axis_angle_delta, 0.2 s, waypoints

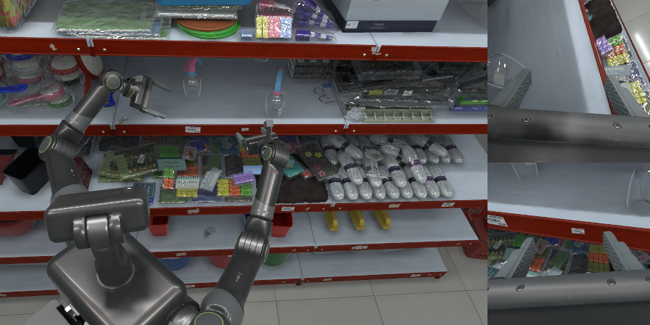R 732 159 1242, 45 82 -35, 88 -48 1, 86. L 602 462 1282, 68 -46 -57, -74 -45 -51, 94. Camera -98 -420 2168, 55 40 -73, 64 -76 7

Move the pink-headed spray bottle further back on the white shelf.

right position: 0.3 2.5 2.0; rotation: 0.61 -0.36 -0.71 3.9
left position: 4.0 2.3 0.8; rotation: -0.82 0.18 0.55 16.9
